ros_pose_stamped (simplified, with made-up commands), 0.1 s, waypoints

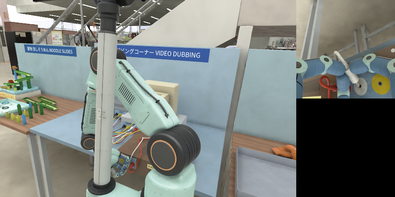R 166 292 22, 43 -40 -81, 89 30 33, 6, tips 0 -9 131, 12 8 132, -9 2 131. Base. Camera -453 -115 622, 87 40 -29, 43 -90 4
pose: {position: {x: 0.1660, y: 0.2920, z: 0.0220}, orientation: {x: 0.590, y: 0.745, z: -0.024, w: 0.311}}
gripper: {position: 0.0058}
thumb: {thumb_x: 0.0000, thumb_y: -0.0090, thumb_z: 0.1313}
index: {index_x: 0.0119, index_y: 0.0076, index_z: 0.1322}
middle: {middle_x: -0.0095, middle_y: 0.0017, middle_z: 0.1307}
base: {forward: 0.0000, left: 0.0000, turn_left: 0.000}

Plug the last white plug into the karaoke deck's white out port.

pose: {position: {x: 0.1750, y: 0.2885, z: 0.0215}, orientation: {x: 0.591, y: 0.745, z: -0.020, w: 0.309}}
gripper: {position: 0.0000}
thumb: {thumb_x: 0.0000, thumb_y: -0.0033, thumb_z: 0.1270}
index: {index_x: -0.0010, index_y: -0.0006, index_z: 0.1231}
middle: {middle_x: 0.0014, middle_y: -0.0003, middle_z: 0.1237}
base: {forward: 0.0000, left: 0.0002, turn_left: 0.000}
